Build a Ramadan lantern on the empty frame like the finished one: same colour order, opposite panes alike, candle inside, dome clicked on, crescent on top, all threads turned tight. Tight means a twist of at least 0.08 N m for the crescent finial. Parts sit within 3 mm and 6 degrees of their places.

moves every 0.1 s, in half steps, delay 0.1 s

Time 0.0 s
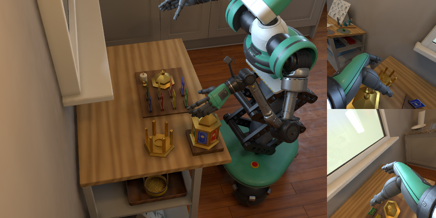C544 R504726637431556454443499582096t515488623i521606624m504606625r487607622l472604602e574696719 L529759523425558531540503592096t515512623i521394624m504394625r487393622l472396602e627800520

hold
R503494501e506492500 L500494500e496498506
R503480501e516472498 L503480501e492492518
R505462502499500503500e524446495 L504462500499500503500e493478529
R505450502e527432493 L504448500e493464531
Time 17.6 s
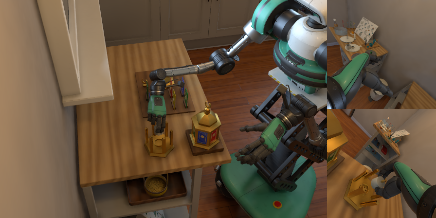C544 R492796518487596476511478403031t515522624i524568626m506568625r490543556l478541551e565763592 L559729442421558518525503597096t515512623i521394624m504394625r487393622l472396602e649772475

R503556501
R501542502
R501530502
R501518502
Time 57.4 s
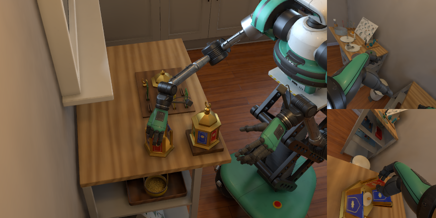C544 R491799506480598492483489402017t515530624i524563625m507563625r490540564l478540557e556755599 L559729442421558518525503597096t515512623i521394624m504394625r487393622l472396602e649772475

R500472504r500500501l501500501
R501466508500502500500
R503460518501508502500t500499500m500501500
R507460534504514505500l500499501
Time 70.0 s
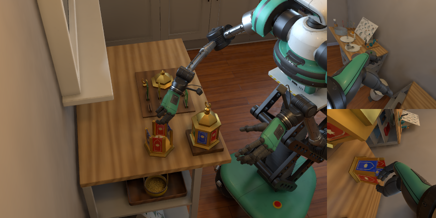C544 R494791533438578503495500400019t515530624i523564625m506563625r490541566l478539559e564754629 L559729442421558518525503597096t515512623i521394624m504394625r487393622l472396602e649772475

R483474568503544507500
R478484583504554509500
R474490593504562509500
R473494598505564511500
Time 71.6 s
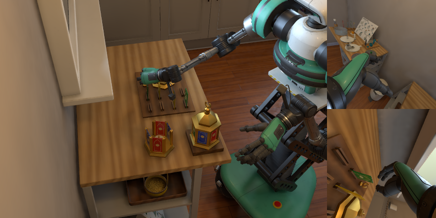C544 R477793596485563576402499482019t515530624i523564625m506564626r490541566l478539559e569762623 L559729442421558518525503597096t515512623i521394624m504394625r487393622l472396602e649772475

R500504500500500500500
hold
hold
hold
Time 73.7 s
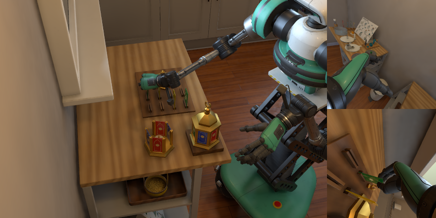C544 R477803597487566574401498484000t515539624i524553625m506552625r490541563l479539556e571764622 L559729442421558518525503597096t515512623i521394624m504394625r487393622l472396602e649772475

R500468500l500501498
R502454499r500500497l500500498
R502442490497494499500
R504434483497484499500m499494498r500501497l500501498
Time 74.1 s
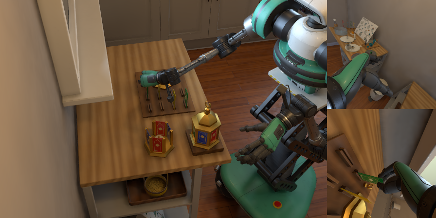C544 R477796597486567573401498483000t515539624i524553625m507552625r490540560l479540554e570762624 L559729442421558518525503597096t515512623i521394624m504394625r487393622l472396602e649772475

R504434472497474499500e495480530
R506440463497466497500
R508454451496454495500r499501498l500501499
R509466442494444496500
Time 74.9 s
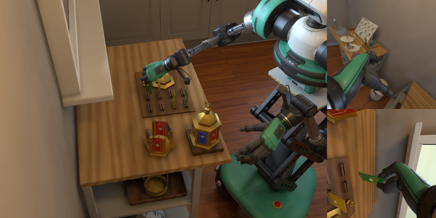C544 R479777576449571548431499427000t515539624i524553625m506552626r490542556l478541551e570753638 L559729442421558519525503597096t515512623i521394624m504394625r487393622l472396602e649772475

R506482437494436492500
R505484438494436492500
R504486436496436491500
R504488436498434490500
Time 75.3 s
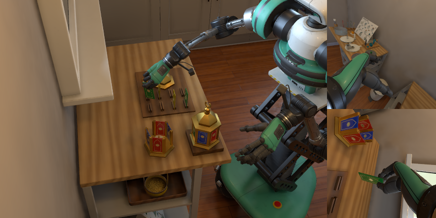C544 R480774562437575520470500404000t515539624i524553625m506552626r490542556l478541551e566746642 L559728442421558518525503597096t515512623i521394624m504394625r487393622l472396602e649772475

R502488436498434490500
R502488436498436490500
R501490435498436490500
R503492434499436492500
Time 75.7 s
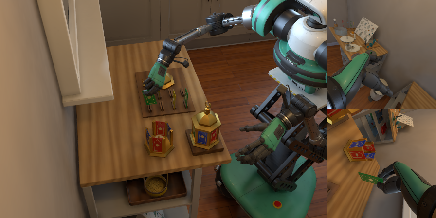C544 R481772549438578495510501401000t515539624i524553625m506552626r490542556l478541551e560742638 L559728442421558518525503597096t515512623i521394624m504394625r487393622l472396602e649772475

R502494432501436491500
R503494434501436493500
R502496436501440493500
R503502445502448495500
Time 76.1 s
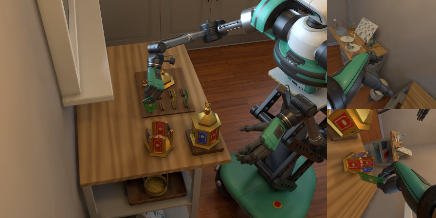C544 R482771533453582467558500419000t515539624i524553625m506552626r490542556l478541551e550742617 L559729442421558518525503597096t515512623i521394624m504394625r487393622l472396602e649772475

R503504455503458497500
R502506469504468498500
R501506480502480499500
R501506491502490499500
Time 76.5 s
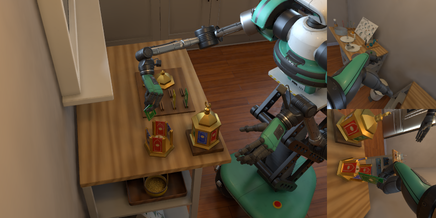C544 R482772524465583457577500437000t515539624i524553625m506552626r490542556l478541551e546739605 L559729442421558518525503597096t515512623i521394624m504394625r487393622l472396602e649772475

R501504497
hold
hold
hold
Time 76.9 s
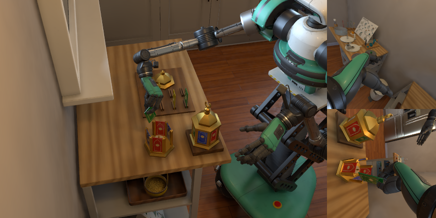C544 R483773523467584456580501440000t515539624i524553625m506552626r490542556l478541551e545738602 L559729442421558518525503597096t515512623i521394624m504394625r487393622l472396602e649772475

hold
R497502499498498501500
R497504499496494500500
R497508497494492500500
R497512497494492500500
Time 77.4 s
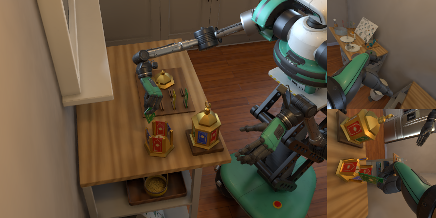C544 R482774523468582453582499443000t515539624i524553625m506552626r490542556l478541551e545738600 L559729442421558518525503597096t515512623i521394624m504394625r487393622l472396602e649772475

R496516495496494502500
R493516494498496501500
R493514494
R493508494
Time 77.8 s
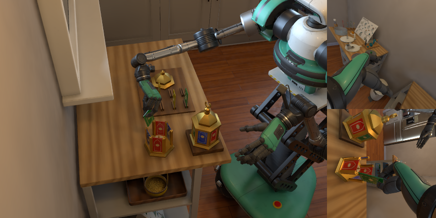C544 R481777522469581450584498446000t515539624i524553625m506552626r490542556l478541551e545737598 L559729442421558518525503597096t515512623i521394624m504394625r487393622l472396602e649772475

R492504497
R496504500499500503500
R502510504493500505500
R508514508489500509500
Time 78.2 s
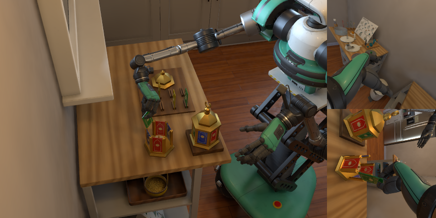C544 R480778521468580449584499446000t515539624i524553625m506552626r490542556l478541551e545737596 L559729442421558518525503597096t515512623i521394624m504394625r487393622l472396602e649772475

R512516514484500513500
R514516518482500514500
R513514516483500511500
R510512513487500510500
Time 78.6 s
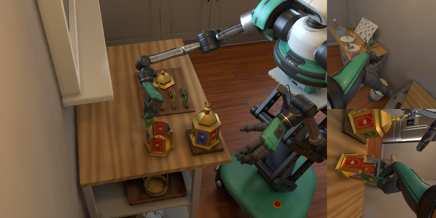C544 R482781524462571441584500446000t515539624i524553625m506552626r490542556l478541551e548744604 L559728442421558519525503597096t515512623i521394624m504394625r487393622l472396602e649772475

R505506507
hold
hold
hold
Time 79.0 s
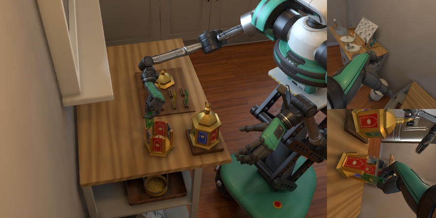C544 R483782525459567438584500445000t515539624i524553625m506552626r490542556l478541551e551747608 L559729442421558518525503597096t515512623i521394624m504394625r487393622l472396602e649772475

R503506501496500502500
R503516503494500502500
R504532505494500502500
R504544505493500505500
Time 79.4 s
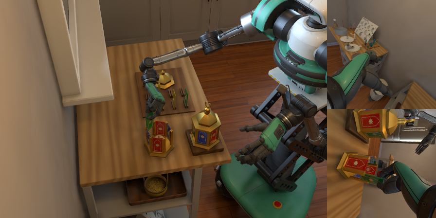C544 R483784525459565437584500445000t515539624i524553625m506552626r490542556l478541551e551748608 L559729442421558518525503597096t515512623i521394624m504394625r487393622l472396602e649772475

R504554505
R503556503
R503550501
R503542501500500500500
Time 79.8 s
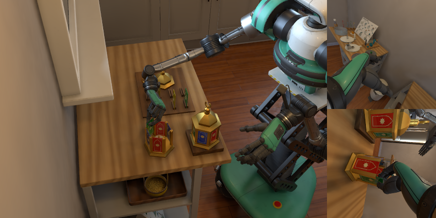C544 R483795525458563435584500445000t515538624i524552625m506552626r490542556l478541551e554752607 L559729442421558518525503597096t515512623i521394624m504394625r487393622l472396602e649772475

R501526502t501512496r500501499
R501514502
hold
R501508502
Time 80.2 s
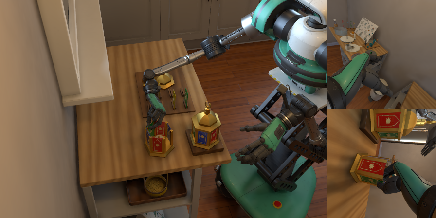C544 R483799525457563435584500445000t515538624i524552625m506552626r490543556l478541551e554752605 L559728442421558518525503597096t515512623i521394624m504394625r487393622l472396602e649772475

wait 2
Rt501509497i499497499m500496498
Rt500503499i500499499m500499499
Rt500499500i500501500m500501500
Rt500499500i500501500m500501500
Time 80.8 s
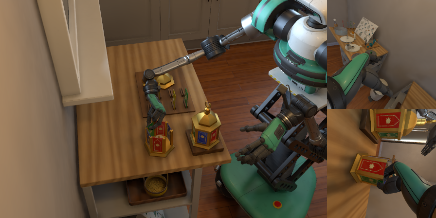C544 R483799525458563435584500445000t515537624i523553625m506552626r490543556l478541551e554752605 L559729442421558518525503597096t515512623i521394624m504394625r487393622l472396602e649772475

Rt500498500i500502500m500502500
Rt500498500i500503500m500503500
Rt500494500i501507500m500507500r500499501l500499501
Rt500494500i501510500m500509500r500499502l500499504
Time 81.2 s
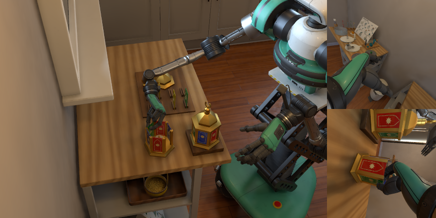C544 R483800525458563435584500445007t515534624i523556625m506556626r490543556l478541551e554752604 L559729442421558518525503597096t515512623i521394624m504394625r487393622l472396602e649772475

Rt500497500i501510500r500498506l500499503
Ri500508500r500499504l501499506
Rl501499504
R501498502i500503501r500500502l501499504
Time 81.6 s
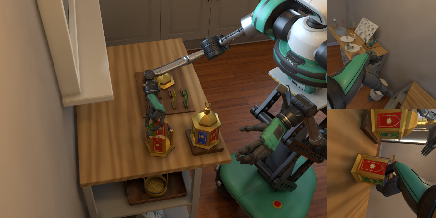C544 R483800525458563435584500445019t515531624i523566625m506563626r490541561l479539557e554752605 L559729442421558518525503597096t515512623i521394624m504394625r487393622l472396602e649772475

R501494502i501501501l500500502
R501486502i501499501r500500502
R500478500r500500502
R501468502500502500500i500497500r500500502
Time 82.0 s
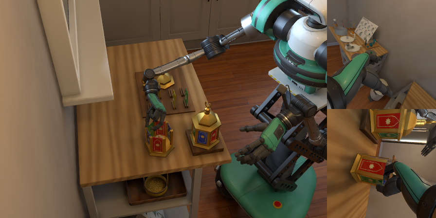C544 R483798526457563435584500445019t515531624i524566626m506563626r490541563l478539559e554752606 L559729442421558518525503597096t515512623i521394624m504394625r487393622l472396602e649772475

R503462503500504500500t500499500m500501500r500500502e501496530
R509462511500514500500r500500502
R516464517501524497500
R522470528503536497500
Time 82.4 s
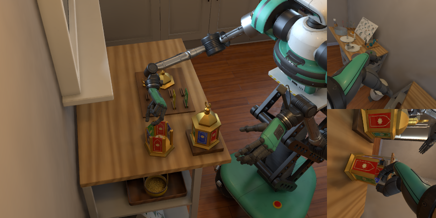C544 R485791527453564439579500439019t515530624i524564626m506564626r490541566l478539559e555752612 L559729442421558519525503597096t515512623i521394624m504394625r487393622l472396602e649772475

R530476535504546498500
R537484543503554497500
R541488548503562497500
R543490547502564495500
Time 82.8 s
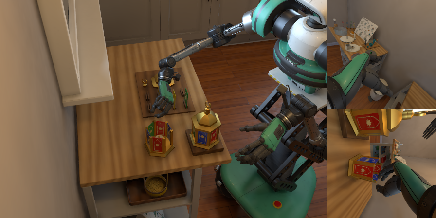C544 R491787538435567464549501413019t515530624i524564626m506564626r490541566l478539559e566752635 L559728442421558519525503597096t515512623i521394624m504394625r487393622l472396602e649772475

R546492544500564496500e547490561
R543492541500564494500e560524529
R542494543500566494500e572554503
R537496548500568494500e579568482
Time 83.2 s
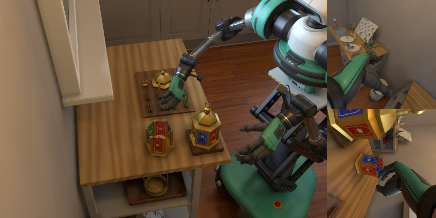C544 R500785548429570495506499400019t515530624i524564626m506564626r490541566l478539559e578755643 L559728442421558519525503597096t515512623i521394624m504394625r487393622l472396602e649772475

R536500550500568494500e579570467
R536500550500568494500
R538502549500568494500
R538504549500568494500
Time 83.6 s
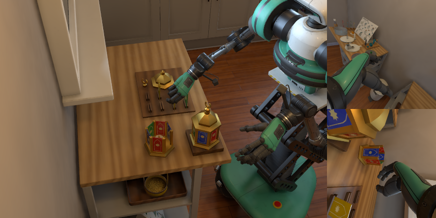C544 R507785558436573522465498406019t515530624i524564626m506564626r490541566l478539559e590765639 L559728442421558519525503597096t515512623i521394624m504394625r487393622l472396602e649772475

R538506549500568494500
R536506550500568494500
R536508550498568494500
R535512548498566494500
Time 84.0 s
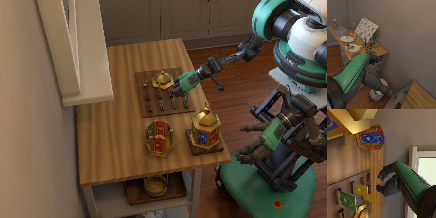C544 R516786571458577548422497437019t515530624i524564626m506564626r490541566l478539559e604775626 L559728442421558518525503597096t515512623i521394624m504394625r487393622l472396602e649772475

R534514546496564495500
R530518542497556497500
R525522535498546496500
R519526525500534496500
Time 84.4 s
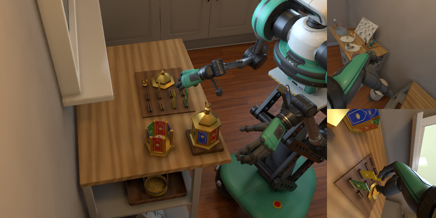C544 R522789580479579557405497469019t515530624i524564626m506564626r490541566l478539559e609777620 L559729442421558518525503597096t515512623i521394624m504394625r487393622l472396602e649772475

R513524516500524496500
R508518508499512498500
R503514503
R503508501500502500500
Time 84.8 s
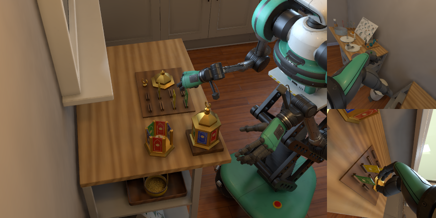C544 R525793583489580559401498483019t515530624i524564626m506564626r490541566l478539559e612778617 L559729442421558518525503597096t515512623i521394624m504394625r487393622l472396602e649772475

hold
hold
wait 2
R499510503497500499500
R499520507
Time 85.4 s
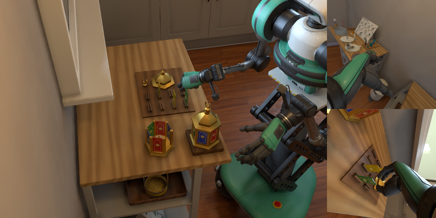C544 R525794583489580559401498484019t515530624i524564626m506564626r490541566l478539559e612778616 L559729442421558518525503597096t515512623i521394624m504394625r487393622l472396602e649772475

R499532509496502500500
R499538509496502500500t500503500i500496500m500496500
R499532507t500505500i500494500m500494500
R500520504t500505500i500493500m500494500
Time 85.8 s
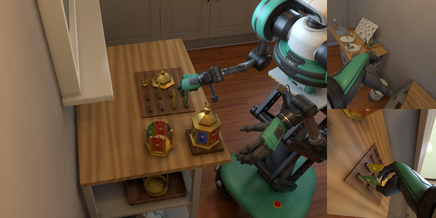C544 R525800584490582557401499485018t515531624i524563626m506563626r490541566l478539559e614778618 L559729442421558518525503597096t515512623i521394624m504394625r487393622l472396602e649772475

R500510500t500505500i500493500m500494500
Rt500505500i500493500m500494500
Rt500505500i499493499m500494499
Rt500505500m500495499
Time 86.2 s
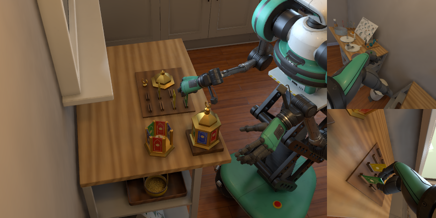C544 R524803585490582556401499485002t515537625i524554626m506554626r490541566l478539559e615778618 L559729442421558518525503597096t515512623i521394624m504394625r487393622l472396602e649772475

Rt500503499m500498499
Rt501508497i499495498m500498498r500500498l501500499
Rt501512495i498493497m499496497r500500497l501500497
hold
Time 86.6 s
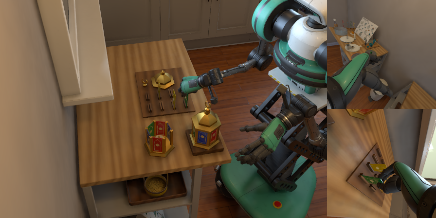C544 R524803585490582556401499485000t515538625i524553626m506553625r490541565l479539559e615778618 L559729442421558518525503597096t515512623i521394624m504394625r487393622l472396602e649772475

R500498500t501512496m500495498r500500497l501500497
R500494500r500500497
R500486500l500500498
R500470500r500500497l500500498
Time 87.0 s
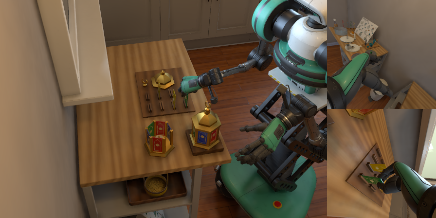C544 R524802585490582556401498485000t515539624i524552626m507552625r490540561l479539555e615778618 L559729442421558518525503597096t515512623i521394624m504394625r487393622l472396602e649772475

R501454497499498498500
R499440492499492498500r500501497l500501498
R496432484497486499500
R493434473497476499500
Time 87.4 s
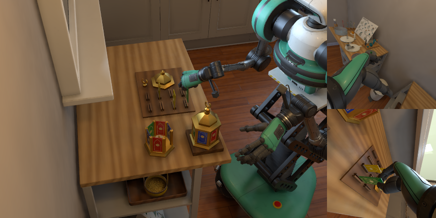C544 R524790583487583555402499479000t515539624i524552626m507553625r490541558l479540553e611778617 L559728442421558518525503597096t515512623i521394624m504394625r487393622l472396602e649772475

R488440461497464497500r499501498l500501499
R485454448495452498500e463496511
R482464440494444496500e463492515
R482474436493440494500e464492513
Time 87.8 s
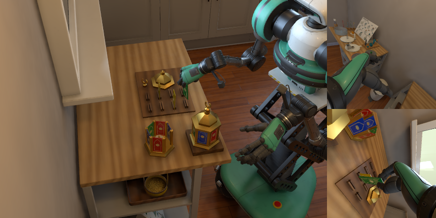C544 R521781574475584548411499454000t515539624i524552626m507553625r490542556l478541552e606778617 L559729442421558518525503597096t515512623i521394624m504394625r487393622l472396602e649772475

R481476432493438494500e461490510
R481482432493436494500e456490509
R479482433493436494500
R477484434492436492500
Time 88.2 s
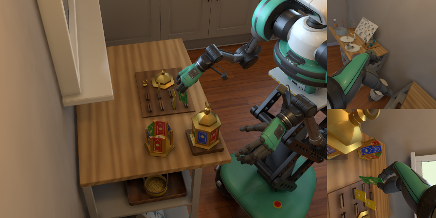C544 R516775558459587528445500417000t515539624i524552626m507553625r490542556l478541551e595775620 L559729442421558518525503597096t515512623i521394624m504394625r487393622l472396602e649772475

R477484434494436492500
R476486432496436491500
R476488432496436491500
R476490432496436491500
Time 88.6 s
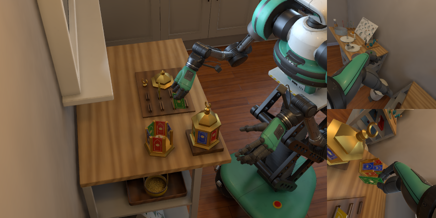C544 R512772543456589506487501401000t515539624i524552626m507553625r490542556l478541551e580771617 L559728442421558518525503597096t515512623i521394624m504394625r487393622l472396602e649772475

R476490432496436491500
R476490432498436490500e430468447
R474492431501436491500e432464435
R474494431501436491500
